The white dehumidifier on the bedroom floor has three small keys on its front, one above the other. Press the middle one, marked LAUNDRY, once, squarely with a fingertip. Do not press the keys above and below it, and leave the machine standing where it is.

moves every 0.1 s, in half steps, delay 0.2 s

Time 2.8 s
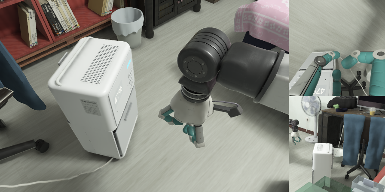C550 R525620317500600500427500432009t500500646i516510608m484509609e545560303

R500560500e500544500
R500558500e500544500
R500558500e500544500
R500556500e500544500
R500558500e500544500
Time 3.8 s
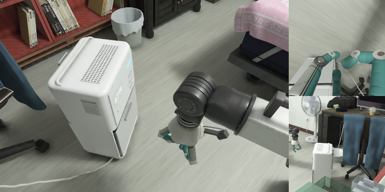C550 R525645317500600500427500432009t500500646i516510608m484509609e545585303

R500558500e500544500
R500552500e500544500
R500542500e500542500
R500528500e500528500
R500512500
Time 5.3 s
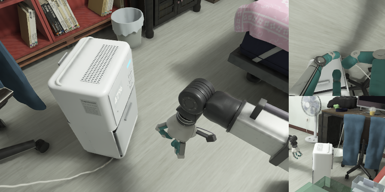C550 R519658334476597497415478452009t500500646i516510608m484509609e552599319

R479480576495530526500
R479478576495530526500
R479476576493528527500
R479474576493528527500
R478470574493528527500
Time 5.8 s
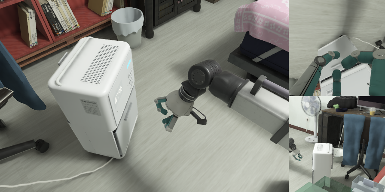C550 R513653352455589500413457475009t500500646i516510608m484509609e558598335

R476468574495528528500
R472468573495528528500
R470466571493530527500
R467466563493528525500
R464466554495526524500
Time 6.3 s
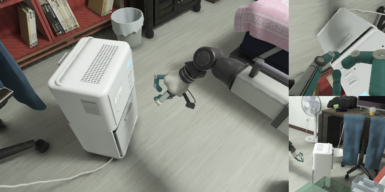C550 R505644374434574510425433502009t500500646i516510608m484509609e561599348

R463474540496520520500
R467482524496514514500
R481490510
R494496503
hold
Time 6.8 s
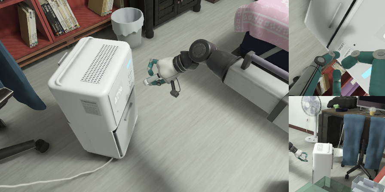C550 R497638384426565518437424516009t500500646i516510608m484509609e557598352

hold
R490500503
R477500505
R469500507
R467498506
R469498507500502502500
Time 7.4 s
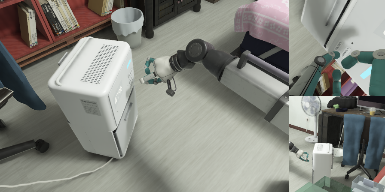C550 R493638385426565519437424516009t500500646i516510608m484509609e553598353

R475498507
R483500506500500500500
R485500504
R488500503
R490500503
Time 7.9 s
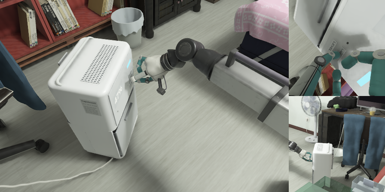C550 R487638387426564519438423516009t500500646i516510608m484509609e548598355

R490500501
R492500501
hold
Rt500501501
R496500500
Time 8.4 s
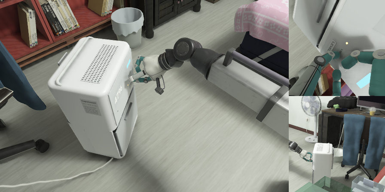C550 R486638387426564519438423516009t500500646i516510608m484509609e547598355

R506500497
R523500493
R552500488
R572500482
R581498479t500500499
R579500479
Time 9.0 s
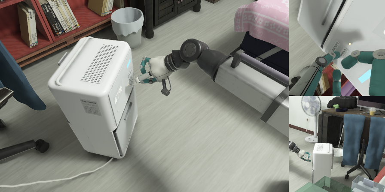C550 R498638384426564519438423516010t500501647i516510608m484509609e556598352

R566500483
R548500489
R525500495
hold
hold
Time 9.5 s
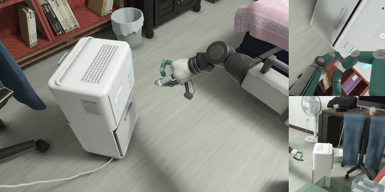C550 R511638380426564519438423516010t500501646i516510608m484509609e570598348

R500500500
Rt500499501i500500501
Rt500488505i503502512m497502511
Rt500464509i517510532m482510531
Rt500441506i540523538m460523538
Rt500435498i549528527m451528527
R500500500i536521510m464521510
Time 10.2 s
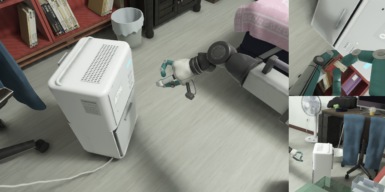C550 R511638380426564519438423516053t500469655i531518637m469518637e570598348

Rt500477494i518510500
Rt500487495i508505498m491505498
hold
Rt500494497
hold
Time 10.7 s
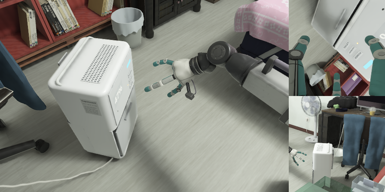C550 R511638380426564519438423516142t500421648i568540647m431539647e570598348

Rt500500499i501500500
hold
Rt500501500
hold
hold
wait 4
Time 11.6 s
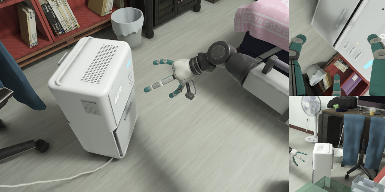C550 R511638380426564519438423516142t500418646i571541647m429541646e570598348

hold
hold
hold
hold
hold
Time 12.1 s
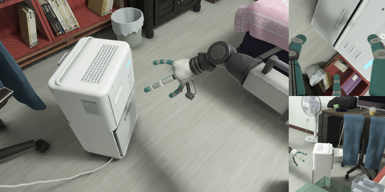C550 R511638380426564519438423516142t500418646i571541647m429541646e570598348

done
